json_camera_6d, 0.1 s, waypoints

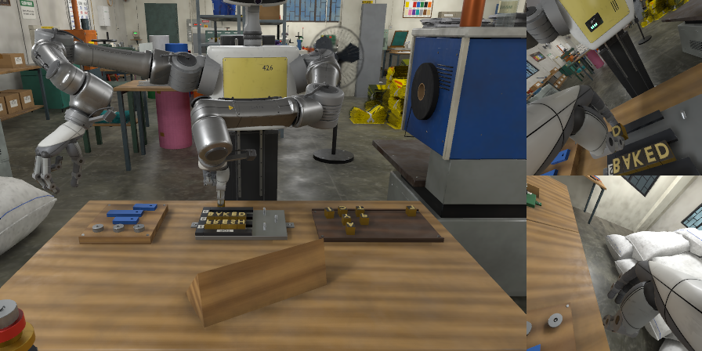R -478 21 955, 0 94 34, -69 25 -68, 29, tips 15 28 134, 25 73 135, 7 73 135, -11 44 72. L -114 56 1052, 0 89 45, 18 44 -88, 9, tips 16 -33 134, 16 -68 135, 7 -48 68, -11 -47 60. Base. Camera 478, 0 -94 -34
{"right": {"position": [-0.478, 0.021, 0.955], "rotation": [0.720, 0.237, -0.652, -0.694, 0.246, -0.677], "gripper": 0.029, "thumb": [0.015, 0.028, 0.134], "index": [0.025, 0.073, 0.135], "middle": [0.007, 0.073, 0.135], "ring": [-0.011, 0.044, 0.072]}, "left": {"position": [-0.114, 0.056, 1.052], "rotation": [0.984, -0.076, 0.159, 0.176, 0.445, -0.878], "gripper": 0.009, "thumb": [0.016, -0.033, 0.134], "index": [0.016, -0.068, 0.135], "middle": [0.007, -0.048, 0.068], "ring": [-0.011, -0.047, 0.060]}, "base": [0.000, 0.000, 0.000]}

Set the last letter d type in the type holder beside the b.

{"right": {"position": [-0.476, 0.020, 0.955], "rotation": [0.723, 0.242, -0.647, -0.691, 0.245, -0.680], "gripper": 0.029, "thumb": [0.014, 0.028, 0.134], "index": [0.026, 0.073, 0.135], "middle": [0.007, 0.073, 0.135], "ring": [-0.011, 0.044, 0.072]}, "left": {"position": [-0.126, 0.056, 1.054], "rotation": [0.998, -0.035, 0.053, 0.063, 0.489, -0.870], "gripper": 0.000, "thumb": [0.017, -0.047, 0.130], "index": [0.018, -0.054, 0.131], "middle": [0.007, -0.048, 0.068], "ring": [-0.011, -0.047, 0.060]}, "base": [0.000, 0.000, 0.000]}
